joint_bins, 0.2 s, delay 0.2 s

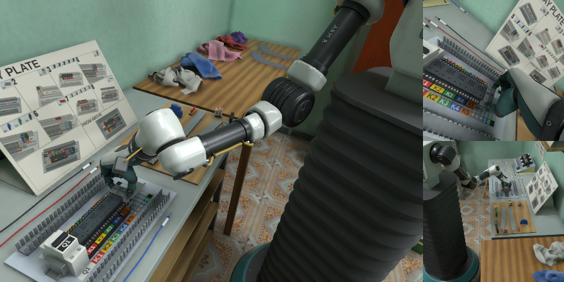R joints 27 3 58 -31 -67 69, 555 -347 835, 2 1 -100, 47 -88 0, 20, tips 14 21 124, 15 68 125, 7 45 62, -10 43 56, -22 41 51. Torso joints 441. Base. Camera 707 122 1322, -55 -61 -57, -78 61 11

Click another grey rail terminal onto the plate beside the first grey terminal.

129 128 125 128 130 129 15 128 128 128 128 128 128 128 128 128 128 128 128 128 128 128 128 128 128 128
